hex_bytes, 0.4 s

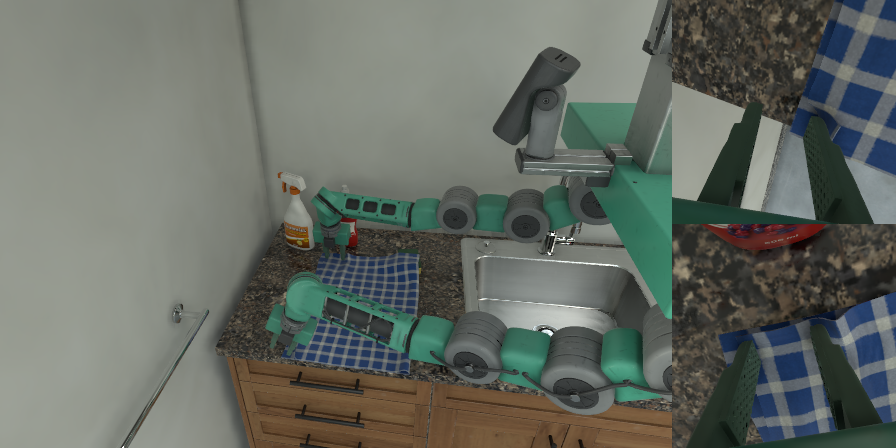R -45 906 1211, 5 98 20, 97 0 -24, 43. L -185 895 813, -35 92 18, 90 38 -20, 36. Base. Camera 912, -3 54 84, 100 5 0

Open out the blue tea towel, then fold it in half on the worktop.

81D82C74980080080091F81572973A7F98098078FF800800800
